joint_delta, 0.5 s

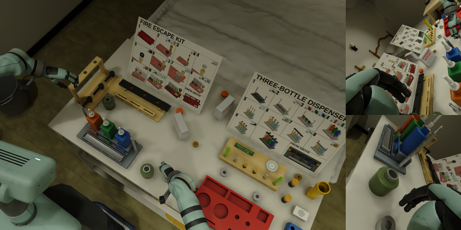R joints 46 83 -42 125 101 -54 4, 441 -223 56, 0 -1 -100, 50 87 -1, 53, tips 12 7 104, 20 73 106, 5 72 105. L joints 77 101 -50 117 134 -54 -1, 491 251 265, 14 -16 -98, -63 75 -21, 27, tips 12 -20 104, 20 -58 105, 5 -59 105. Torso joints 170. Base. Camera 203 -406 1192, 38 25 -89, 54 -84 0

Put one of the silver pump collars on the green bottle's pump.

R493483493487491504485491t500505500i500496500m500495500 L500499500500500499500501t500500500i500500500m500500499 B500500500
